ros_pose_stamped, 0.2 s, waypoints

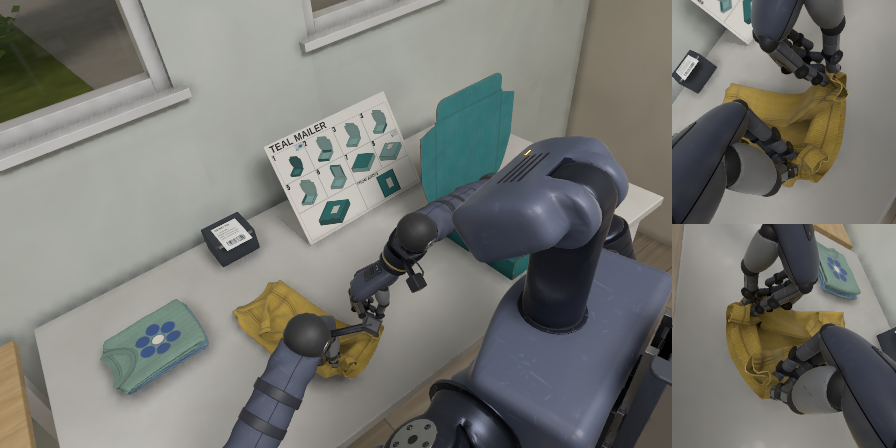R 384 -17 118, -6 0 -100, 70 71 -4, 0, tips 15 40 125, 21 56 127, 2 53 126, -13 47 122, -28 49 109. L 394 98 106, -6 0 -100, -76 65 5, 0, tips 15 -38 124, 22 -52 126, 5 -51 125, -13 -47 121, -28 -49 109. Base. Camera -72 425 902, 59 -50 -63, -72 -67 -14
right_pose: {position: {x: 0.3845, y: -0.0171, z: 0.1176}, orientation: {x: -0.379, y: -0.925, z: 0.009, w: 0.027}}
right_gripper: {position: 0.0000}
right_thumb: {thumb_x: 0.0148, thumb_y: 0.0402, thumb_z: 0.1253}
right_index: {index_x: 0.0214, index_y: 0.0557, index_z: 0.1265}
right_middle: {middle_x: 0.0021, middle_y: 0.0532, middle_z: 0.1263}
right_ring: {ring_x: -0.0127, ring_y: 0.0468, ring_z: 0.1217}
right_little: {little_x: -0.0280, little_y: 0.0489, little_z: 0.1095}
left_pose: {position: {x: 0.3940, y: 0.0981, z: 0.1058}, orientation: {x: 0.418, y: -0.908, z: -0.014, w: 0.029}}
left_gripper: {position: 0.0000}
left_thumb: {thumb_x: 0.0149, thumb_y: -0.0384, thumb_z: 0.1243}
left_index: {index_x: 0.0218, index_y: -0.0516, index_z: 0.1261}
left_middle: {middle_x: 0.0047, middle_y: -0.0513, middle_z: 0.1253}
left_ring: {ring_x: -0.0129, ring_y: -0.0470, ring_z: 0.1212}
left_little: {little_x: -0.0280, little_y: -0.0485, little_z: 0.1091}
base: {forward: 0.0000, left: 0.0000, turn_left: 0.000}

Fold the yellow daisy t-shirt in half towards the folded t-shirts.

right_pose: {position: {x: 0.3896, y: -0.0171, z: 0.1496}, orientation: {x: -0.378, y: -0.924, z: 0.019, w: 0.051}}
right_gripper: {position: 0.0001}
right_thumb: {thumb_x: 0.0209, thumb_y: 0.0848, thumb_z: 0.0984}
right_index: {index_x: 0.0189, index_y: 0.0292, index_z: 0.1135}
right_middle: {middle_x: 0.0046, middle_y: 0.0388, middle_z: 0.1181}
right_ring: {ring_x: -0.0127, ring_y: 0.0473, ring_z: 0.1216}
right_little: {little_x: -0.0278, little_y: 0.0497, little_z: 0.1094}
left_pose: {position: {x: 0.3969, y: 0.0984, z: 0.1378}, orientation: {x: 0.417, y: -0.907, z: -0.027, w: 0.048}}
left_thumb: {thumb_x: 0.0207, thumb_y: -0.0799, thumb_z: 0.0999}
left_index: {index_x: 0.0179, index_y: -0.0254, index_z: 0.1130}
left_middle: {middle_x: 0.0052, middle_y: -0.0392, middle_z: 0.1182}
left_ring: {ring_x: -0.0128, ring_y: -0.0467, ring_z: 0.1211}
left_little: {little_x: -0.0279, little_y: -0.0485, little_z: 0.1091}
